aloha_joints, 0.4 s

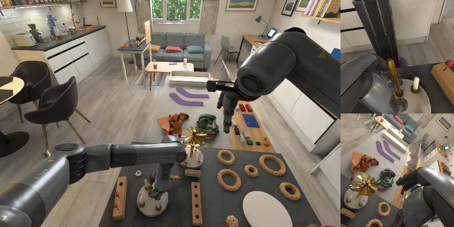R joints 66 57 -36 110 -121 96 -126, 538 -91 484, 0 0 -100, 100 0 0, 96, tips 17 -13 122, 29 106 123, 6 107 125, -18 107 121. L joints 54 35 -76 87 87 -98 -89, 442 152 120, 4 46 -89, 93 32 21, 25, tips 17 -26 123, 25 -68 124, 6 -68 125, -13 -40 64. Torso joints 844. Base. Camera 135 15 791, 78 14 -62, 17 -98 0
[0.941, 0.615, -1.326, 1.510, 1.514, -1.713, -1.551, 0.26, 0.017, -0.026, 0.123, 0.025, -0.068, 0.124, 0.006, -0.068, 0.125, -0.013, -0.040, 0.064, 1.145, 0.991, -0.624, 1.916, -2.104, 1.684, -2.197, 1.00, 0.017, -0.013, 0.122, 0.029, 0.106, 0.123, 0.006, 0.107, 0.125, -0.018, 0.107, 0.121, 0.844, 0.000, 0.000, 0.000]

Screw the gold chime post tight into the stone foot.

[0.820, 0.744, -1.131, 1.486, 1.674, -1.487, -1.034, 0.26, 0.017, -0.026, 0.123, 0.025, -0.067, 0.124, 0.006, -0.067, 0.125, -0.013, -0.040, 0.066, 1.147, 0.991, -0.623, 1.917, -2.104, 1.686, -2.196, 1.00, 0.017, -0.013, 0.122, 0.029, 0.106, 0.124, 0.006, 0.107, 0.125, -0.018, 0.107, 0.121, 0.843, 0.000, 0.000, 0.000]
